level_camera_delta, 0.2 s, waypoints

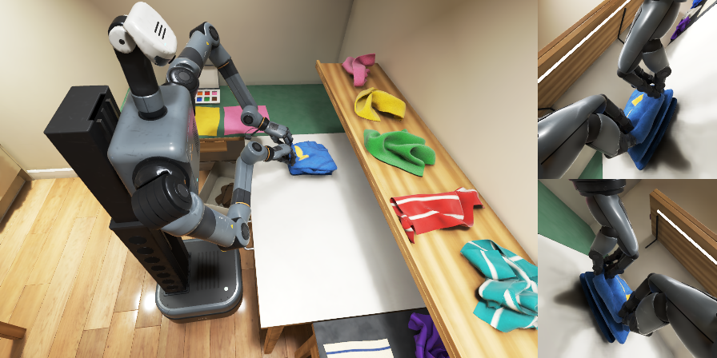R 129 844 807, 47 88 6, 71 -42 57, 0, tips 13 44 122, 24 49 124, 6 54 126, -13 47 121. L 122 845 910, 46 88 6, -84 42 35, 1, tips 18 -40 123, 24 -58 126, 6 -57 126, -13 -48 121. Base. Camera 1721, 4 77 64, 100 -5 0

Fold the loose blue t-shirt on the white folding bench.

R501498500500500500500t509532482i498478488m500485492r499501500 L501498500500500500499t505465480i498525488m500514492r500499500 B500500500
